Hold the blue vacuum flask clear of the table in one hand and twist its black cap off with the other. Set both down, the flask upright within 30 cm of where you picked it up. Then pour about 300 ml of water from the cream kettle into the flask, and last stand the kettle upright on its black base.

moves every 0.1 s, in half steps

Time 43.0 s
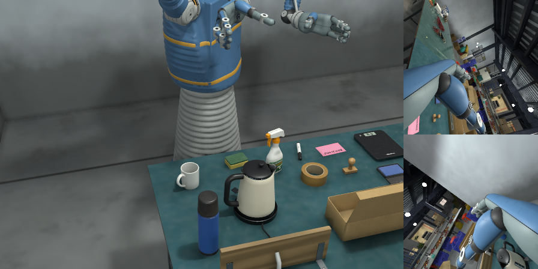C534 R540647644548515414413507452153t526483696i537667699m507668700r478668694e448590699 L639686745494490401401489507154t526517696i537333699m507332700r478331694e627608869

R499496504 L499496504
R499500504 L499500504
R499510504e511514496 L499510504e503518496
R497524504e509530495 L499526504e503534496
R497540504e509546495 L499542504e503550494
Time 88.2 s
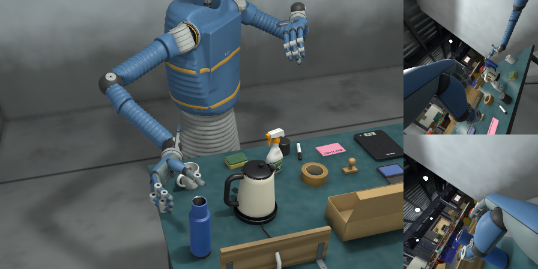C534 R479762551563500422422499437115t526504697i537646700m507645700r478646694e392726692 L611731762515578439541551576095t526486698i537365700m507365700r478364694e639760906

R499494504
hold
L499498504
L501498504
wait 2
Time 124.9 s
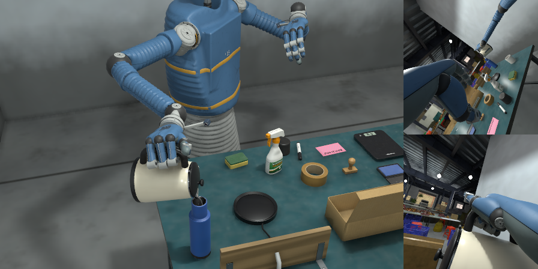C534 R473724520507560420471425441000t606652627i540564594m509569585r478574596e407698680 L611731762515578440541551576095t526486698i537365700m507365700r478364694e639760907

R501488506i500501499
R501488506507500509500
hold
R501488506507500507500i501502499
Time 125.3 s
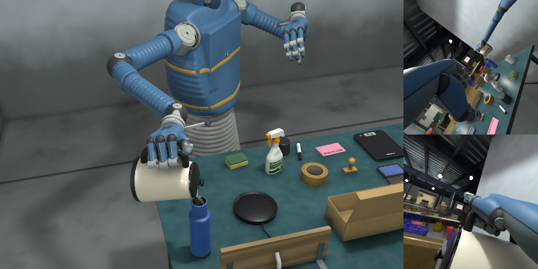C534 R473724520506560420473424441000t606652627i540564594m509569585r478574596e407699679 L611731762515578440541551576095t526486698i537365700m507365700r478364694e639760907

R501488506507500507500
R501488506
R501490506507500507500
R501490506
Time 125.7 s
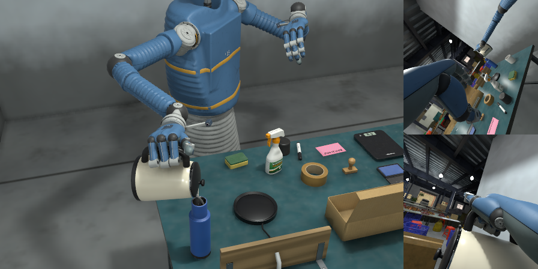C534 R474724519505561421474424440000t606652627i540565593m509569585r478574596e408699679 L611731762515578440541551576095t526486698i537365700m507365700r478364694e639760907

R501490504507500507500
R501488504507500507500
R501488506
R501488506507500507500
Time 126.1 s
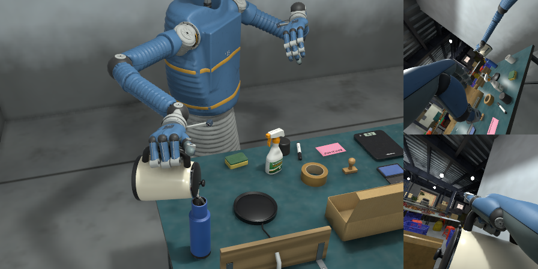C534 R474724519504561421475424440000t606652627i540565593m509569585r478574596e408699679 L611731762515578440541551576095t526486698i537365700m507365700r478364694e639760907

R501488506
R501488506507502509500
R503488507
Rr500501497
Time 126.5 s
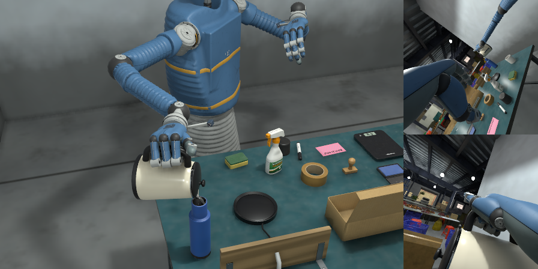C534 R475723519503562421476424440000t606652627i540565593m509569585r478574596e409700678 L611731762515578440541551576095t526486698i537365700m507365700r478364694e639760907

R503488507507500507500
R501490504
R501490504507500507500
R501490506505500507500
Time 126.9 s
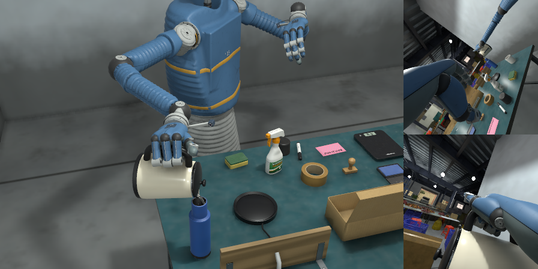C534 R475723519502562422477424439000t606652627i540565593m509569585r478573595e409701678 L611731762515578440541551576095t526486698i537365700m507365700r478364694e639760907

R503488507505500509500
R503488507
R503488507507500507500r500501497
R501490506
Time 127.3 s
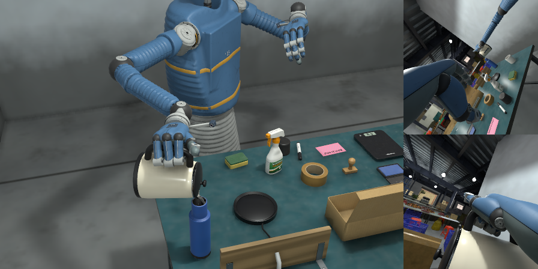C534 R476723519501562421479423440000t606652627i540565593m509569585r478573595e410701678 L611731762515578440541551576095t526486698i537365700m507365700r478364694e639760907

R501490506507500507500
hold
hold
hold
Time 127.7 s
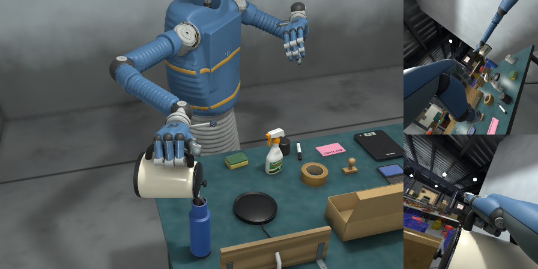C534 R477723519500562422480423439000t606652627i540565593m509569585r478573594e410701678 L611731762515578440541551576095t526486698i537365700m507365700r478364694e639760907

hold
hold
R497490506
hold
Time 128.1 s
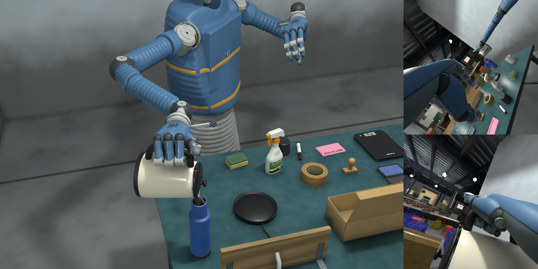C534 R476723519500562422480423439000t606652627i540565593m509569585r478573594e410701678 L611731762515578440541551576095t526486698i537365700m507365700r478364694e639760907

hold
hold
hold
hold
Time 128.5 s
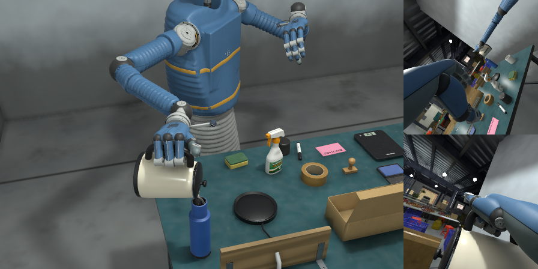C534 R476723519500562422480423439000t606652627i540565593m509569585r478573594e410701678 L611731762515578440541551576095t526486698i537365700m507365700r478364694e639760907

hold
hold
hold
hold
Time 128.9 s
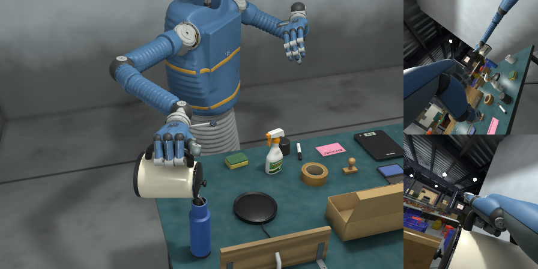C534 R476723519500562422480423439000t606652627i540565593m509569585r478573594e410701678 L611731762515578440541551576095t526486698i537365700m507365700r478364694e639760907

hold
hold
hold
hold
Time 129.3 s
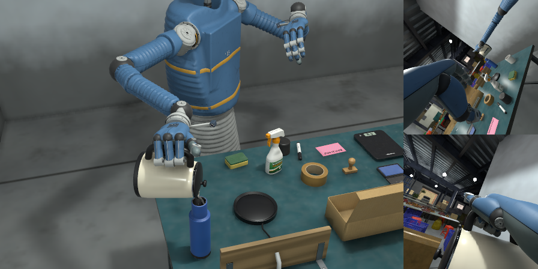C534 R476723519500562422480423439000t606652627i540565593m509569585r478573594e410701678 L611731762515578440541551576095t526486698i537365700m507365700r478364694e639760907

hold
hold
hold
hold
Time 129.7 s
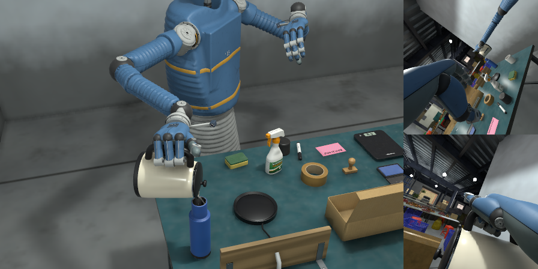C534 R476723519500562422480423439000t606652627i540565593m509569585r478573594e410701678 L611731762515578440541551576095t526486698i537365700m507365700r478364694e639760907

hold
hold
hold
hold
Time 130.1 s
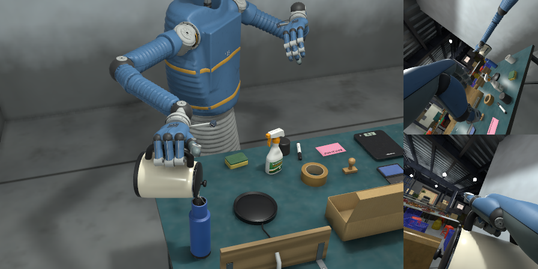C534 R476723519500562422480423439000t606652627i540565593m509569585r478573594e410701678 L611731762515578440541551576095t526486698i537365700m507365700r478364694e639760907

hold
R492492509504500499500
R484496509503500494500
R474498510502500486500
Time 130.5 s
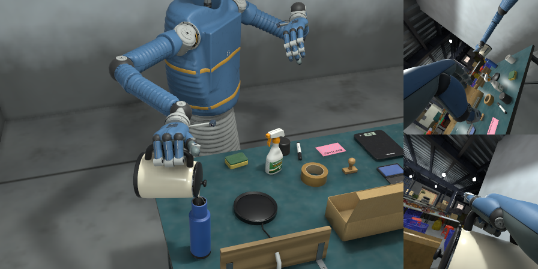C534 R476723519501562421478423440000t606652627i540565593m509569585r478572594e409701678 L611731762514578440541551576095t526486698i537365700m507365700r478364694e639760907

R466502510501500480500
R461504512500500476500r500501498
R459506513500502474500
R461508512502502474500
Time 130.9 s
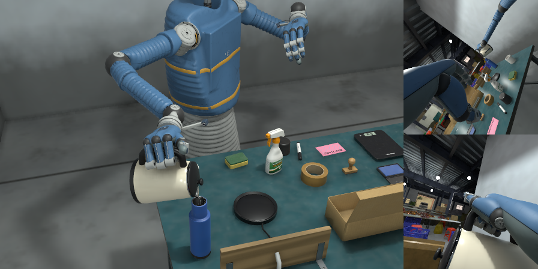C534 R471725520511558419467425442000t606652627i540565593m509569585r478572594e405697681 L611731762514578440541551576095t526486698i537365700m507365700r478364694e639760907

R466510510502502476500r500501498
R472506509506502479500
R480502511509502481500
Rr500501498
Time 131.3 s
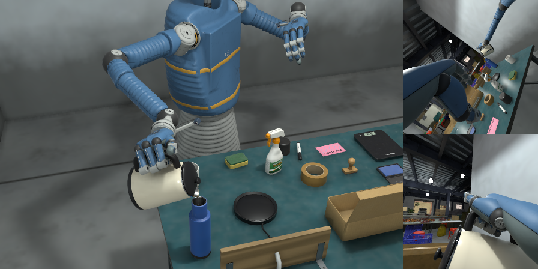C534 R467727521520554418455431443000t606652627i540565593m509569585r478572593e403696683 L611731762514578440541551576095t526486698i537365700m507365700r478364694e639760907

R492490509511502496500
hold
R497492506508502503500r500501498
hold
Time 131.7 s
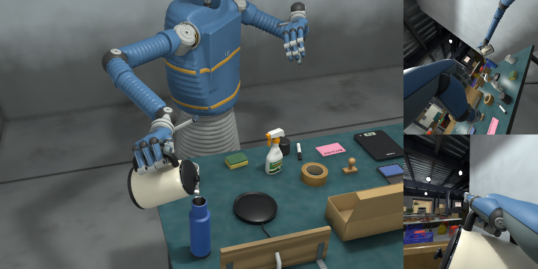C534 R466727521522555419452434442000t606652627i540565593m509569585r478572593e402695683 L611731762515578440541551576095t526486698i537365700m507365700r478364694e639760907

hold
Rr500501498
hold
hold
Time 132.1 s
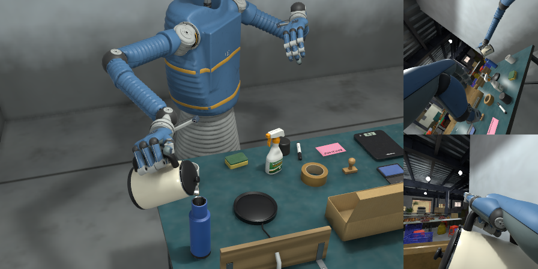C534 R466728521521555419452434442000t606652627i540565593m509569585r478572593e402696683 L611731762515578440541551576095t526486698i537365700m507365700r478364694e639760907

Rr500501498
R499490506
hold
Rr500501498
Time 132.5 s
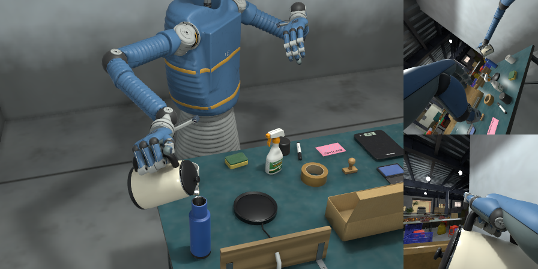C534 R466727521521555419452434442000t606652627i540565593m509569585r478572592e402696683 L611731762515578440541551576095t526486698i537365700m507365700r478364694e639760907

hold
R499492506
Rr500501498
hold
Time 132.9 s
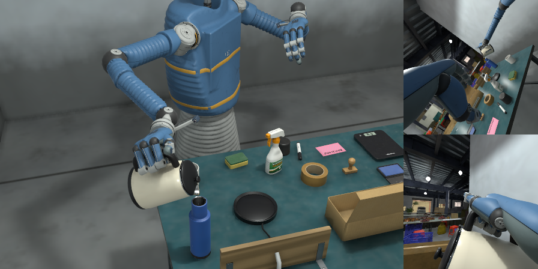C534 R466727521521555419452434442000t606652627i540565593m509569585r478571592e402696683 L611731762515578440541551576095t526486698i537365700m507365700r478364694e639760907

hold
Rr500501498
R497490506
hold
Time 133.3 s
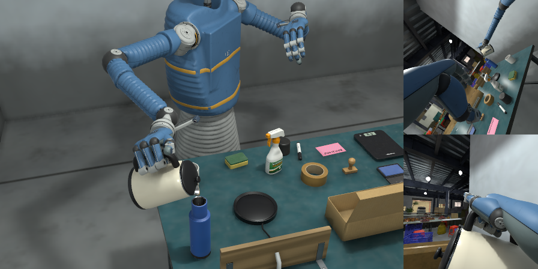C534 R466727521521555419452434442000t606652627i540565593m509569585r478571591e402696683 L611731762515578440541551576095t526486698i537365700m507365700r478364694e639760907

Rr500501498
hold
hold
Rr500501498
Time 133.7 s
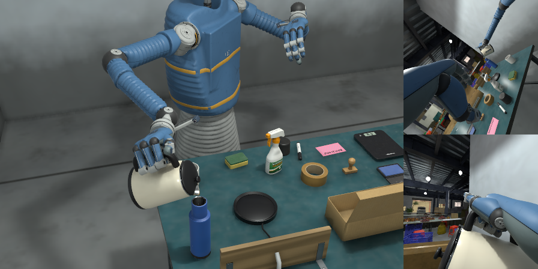C534 R466727521521555419452434442000t606652627i540565593m509569585r478571591e402696683 L611731762515578440541551576095t526486698i537365700m507365700r478364694e639760907

hold
hold
Rr500501498
hold
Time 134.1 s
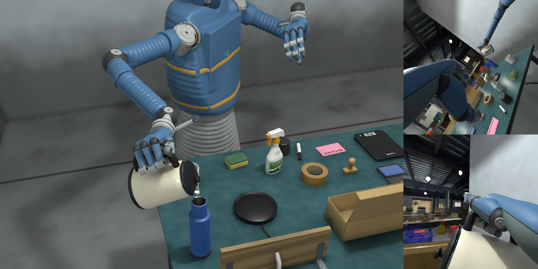C534 R466727521521555419452434442000t606652627i540565593m509569585r478571591e402696683 L611731762515578440541551576095t526486698i537365700m507365700r478364694e639760907

hold
Rr500501498
hold
hold
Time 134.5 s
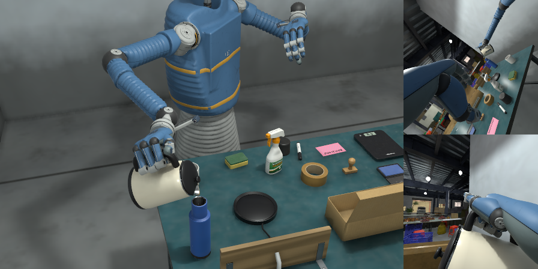C534 R466727521521555419452434442000t606652627i540565593m509568585r478571591e402696683 L611731762515578440541551576095t526486698i537365700m507365700r478364694e639760907

Rr500501498
hold
hold
Rr500501498
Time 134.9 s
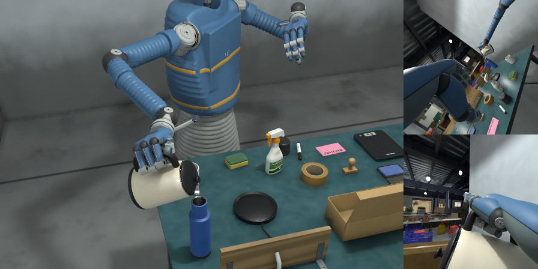C534 R466727521521555419452434442000t606652627i540565593m509568585r478571590e402696683 L611731762515578440541551576095t526486698i537365700m507365700r478364694e639760907

hold
hold
R503488505503500507500r500501498
R508486503504498513500
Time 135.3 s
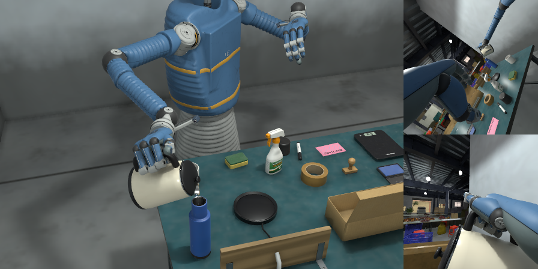C534 R466727521521555419452433442000t606652627i540565593m509568585r478570590e402696683 L611731762515578440541551576095t526486698i537365700m507365700r478364694e639760907

R516482503503498519500
R518480501504498523500r500501498
R522478502505498527500
R524476500505498529500
